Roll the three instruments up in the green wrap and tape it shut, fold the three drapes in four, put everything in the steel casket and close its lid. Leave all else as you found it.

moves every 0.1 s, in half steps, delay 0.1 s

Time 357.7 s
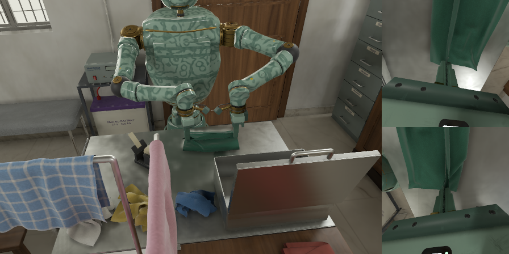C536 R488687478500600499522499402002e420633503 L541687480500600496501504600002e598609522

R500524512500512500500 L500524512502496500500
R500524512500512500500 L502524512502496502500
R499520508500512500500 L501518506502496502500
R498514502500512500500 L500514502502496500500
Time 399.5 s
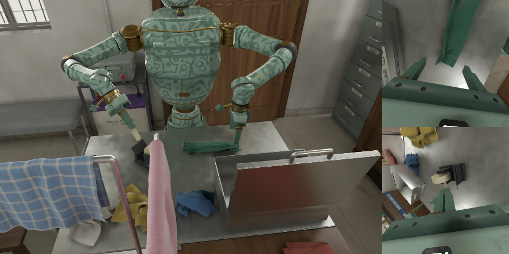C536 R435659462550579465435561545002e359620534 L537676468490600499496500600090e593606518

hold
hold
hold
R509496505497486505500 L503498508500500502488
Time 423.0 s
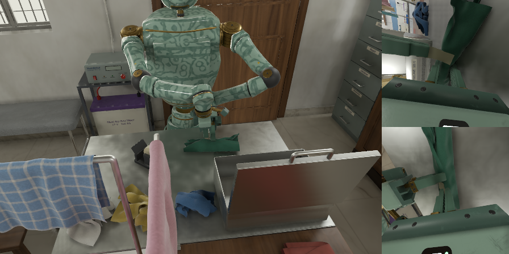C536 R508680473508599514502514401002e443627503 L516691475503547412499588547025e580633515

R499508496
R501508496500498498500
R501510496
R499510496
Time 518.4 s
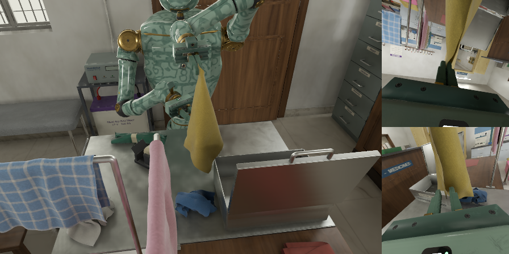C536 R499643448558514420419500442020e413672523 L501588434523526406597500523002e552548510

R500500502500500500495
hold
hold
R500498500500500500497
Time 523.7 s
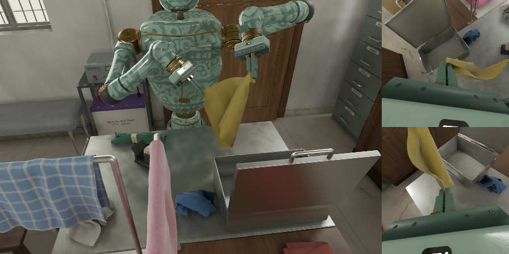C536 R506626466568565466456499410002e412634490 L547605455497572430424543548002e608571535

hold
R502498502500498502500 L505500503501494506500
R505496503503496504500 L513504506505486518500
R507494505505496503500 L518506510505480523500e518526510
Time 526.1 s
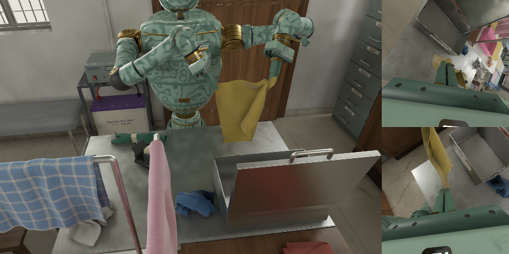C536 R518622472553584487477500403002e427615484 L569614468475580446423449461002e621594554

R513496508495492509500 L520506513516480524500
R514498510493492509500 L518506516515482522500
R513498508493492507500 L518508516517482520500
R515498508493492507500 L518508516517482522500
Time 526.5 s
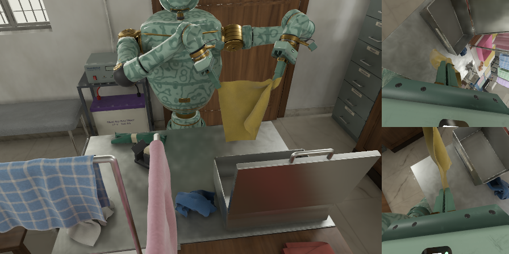C536 R521622474548587488482496402002e432611484 L573616471468581451440443445002e622598557

R513498506491492509500 L520508515517482522500
R513496508491492509500 L520506515517484522500
R513496508493492507500 L520506515517484522500
R513496508493492507500e525492504 L520506513517482520500
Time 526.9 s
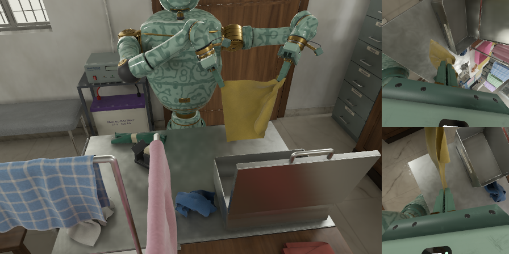C536 R525622475544589485489489401002e437607484 L578618474461581457458442430002e622602560

R513498508493492509500 L520506513517482520500
R515498508493492509500 L520506515517482522500
R515496508493492509500 L518504516517482522500
R513496508491492507500 L518504514517482522500
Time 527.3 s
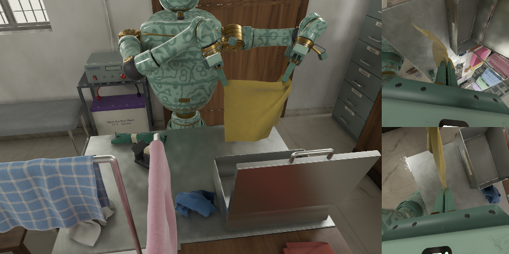C536 R528621477539591484496484401002e442605485 L582619477454580461477447418002e623605562

R513496506491492507500 L518506514517484522500
R511498505495494507500 L516504510512488514500
R505498503 L507500505505494505500
R500498502500498500500
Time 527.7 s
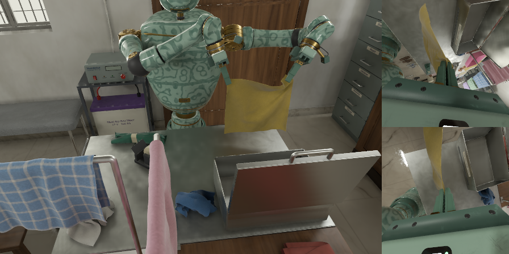C536 R531621478534592481501479402002e446601486 L586620479447577464493454412002e623607565

hold
hold
hold
R498500502
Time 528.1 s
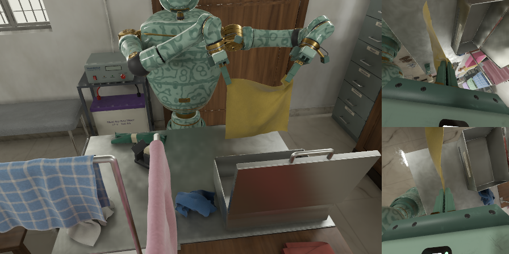C536 R531621478535592481502479402002e446601486 L586620479447577464493454412002e623607565

hold
hold
hold
hold
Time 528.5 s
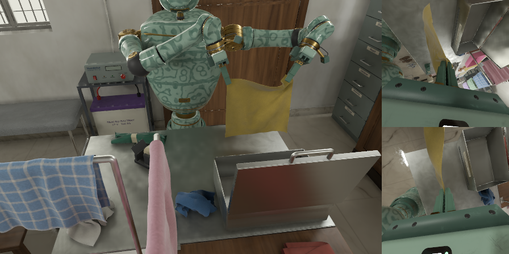C536 R530621478535592481502479402002e446601486 L586620479447577464492454412002e623607565

hold
hold
hold
hold
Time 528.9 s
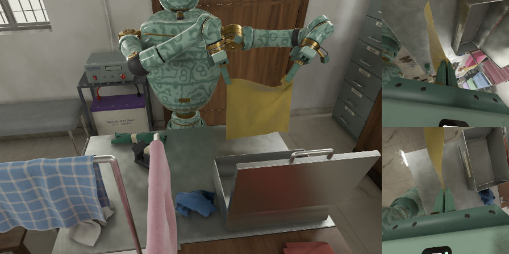C536 R530621478535592482502480402002e446601486 L586620479447577464492454412002e623607565

hold
hold
hold
hold
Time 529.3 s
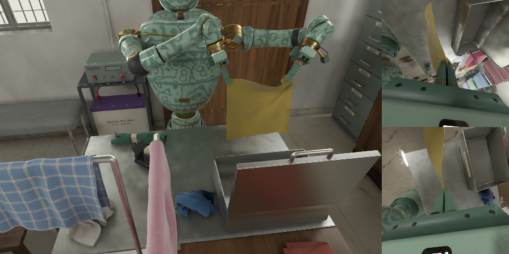C536 R530621478535592481502479402002e446601486 L586620479447577464492454412002e623607565

hold
hold
hold
hold
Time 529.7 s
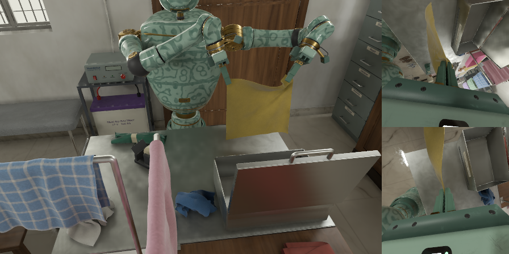C536 R530621478535592481502479402002e446601486 L586620479447577464492454412002e623607565

hold
hold
hold
hold
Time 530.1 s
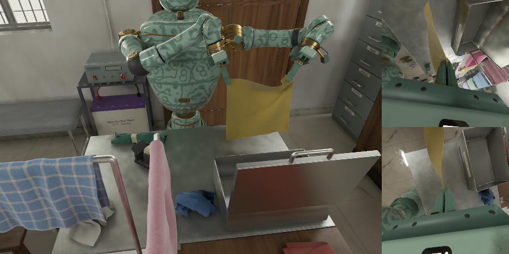C536 R530621478535592481502479402002e446601486 L586620479447577464492454412002e623607565

hold
hold
hold
hold
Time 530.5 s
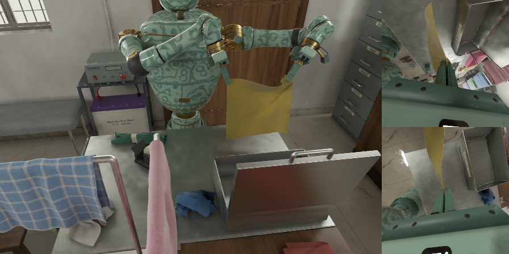C536 R530621478535592481502479402002e446601486 L586620479447577464492454412002e623607565

hold
hold
hold
hold
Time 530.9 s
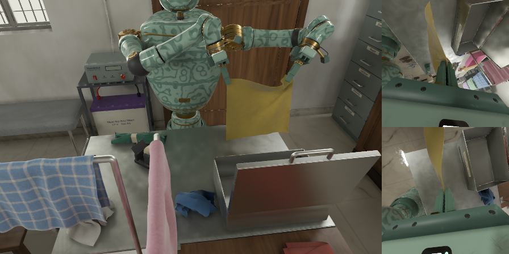C536 R530621478535592481502479402002e446601486 L586620479447577464492454412002e623607565

hold
hold
hold
hold
R487516506 L493516507506500501500
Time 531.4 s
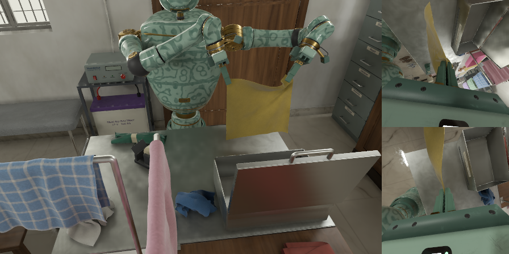C536 R530621478535592481502479402002e446601486 L586620479447577464492454412002e623607565

R475532512504500499500 L486534512510502503500
R469538513506498501500 L482540513512504502500
R471538512506498501500 L483538511512504502500
R484538498 L492538499510504501500
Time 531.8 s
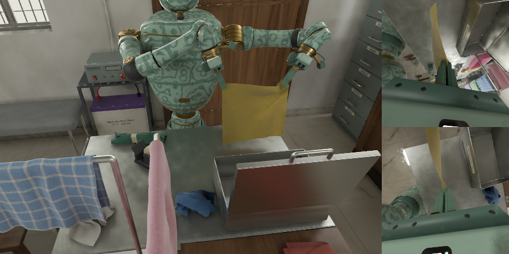C536 R525627480535592484503482402002e442606485 L583627481446579471491461408002e623608565

R493536483504500501500e496538503 L498536484506504501500
R501536476506500501500 L501536476504504501500
R502534473504500499500 L501536476506502499500
R500534472 L502534471504502499500
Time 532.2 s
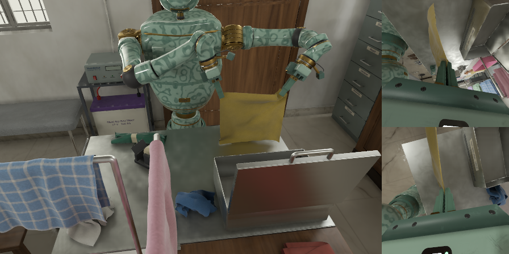C536 R524635477535593487503485401002e440613485 L582635478444580477489465407002e623605562

R499534468 L501534467
R501536464 L501536465502500500500
R501536464 L501536464
R501536464 L501536464500500498500
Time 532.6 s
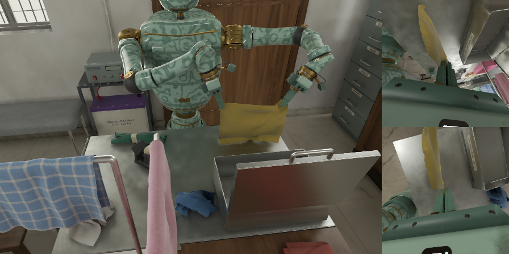C536 R524643470535593488503486401002e440620486 L582643471444580480488468406002e622601555

R501534465 L501534464500502498500
R501534465 L501534464502502500500
R501534464e503514504 L501536464e490504457
R500536460e509522509 L502536461498502498500e490512459
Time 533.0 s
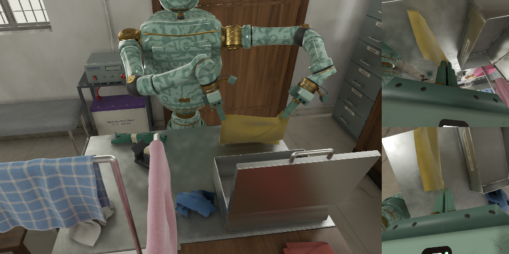C536 R525652461535593488503486401002e441625488 L582652462444581482486469406002e620598545

R500536458498500500500 L502536459496504499500
R502536459496500501500 L500534458496504499500
R500536458494502499500 L502536457496504499500
R500534458 L502536457496504499500e482522456
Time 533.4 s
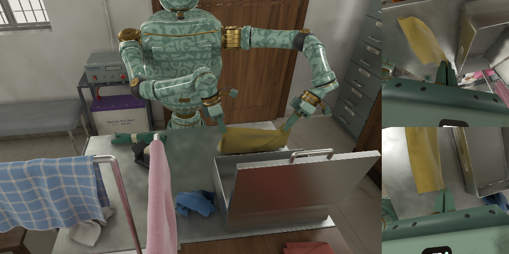C536 R525659453534593487503486401002e444628489 L583659454444581482484468407002e617600535

R500532462496500499500 L500532462495504497500e482526460
R501520476 L501520478
hold
L500498502
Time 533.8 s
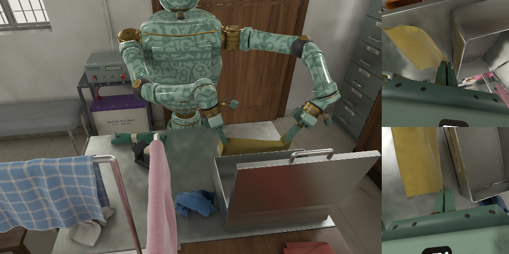C536 R525666445535593485503483401002e446630491 L583666446444581482480466408002e613604527

hold
hold
hold
hold
hold
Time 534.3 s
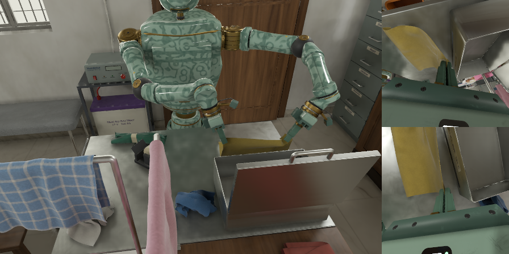C536 R525666445535592485503483402002e446630491 L583666446444581481481465408002e613604527

hold
R501504518498496502500 L502504514495510495500
R501510536497490505500 L506510529491520491500
R502514544495488505500 L507512535490526489500
R502516544495490505500 L505514536490526489500
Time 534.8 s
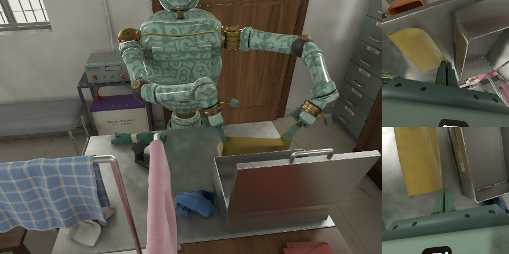C536 R525667448534593484506481402002e445631491 L584667449446582482473463411002e614604530

R502520542497492505500 L503520534490522489500
R502526540497492505500 L503526536493522491500
R500530538495492505500 L503528538495522491500
R499530536494494503500 L503530538495520491500
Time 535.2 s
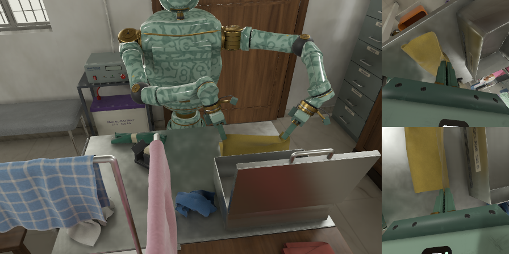C536 R526672457532593483513478403002e443636492 L585672457449585486455460420002e617605534

R501528538496494503500 L503530538495520491500
R501530538497492505500 L503530536493522491500
R500536538495492505500 L503534536493522491500
R499540536493492505500 L503540538493520491500
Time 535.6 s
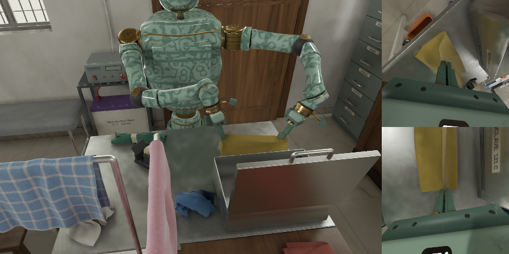C536 R526679466530593481519475405002e441641494 L585679465453588490440460431002e618607539

R501542536491490505500 L503542538491520491500
R501540536493490505500 L503540536491520491500
R500532528 L504534528493514493500
R499526518498498500500 L503526518495510497500
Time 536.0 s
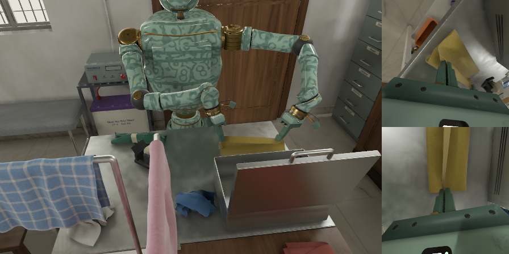C536 R526688474528593478527470408002e440646497 L586688473457590491428460444002e620609544

R500524514 L500522514496508499500
R500522514 L500520514496508499500
R499512510 L501512510
hold
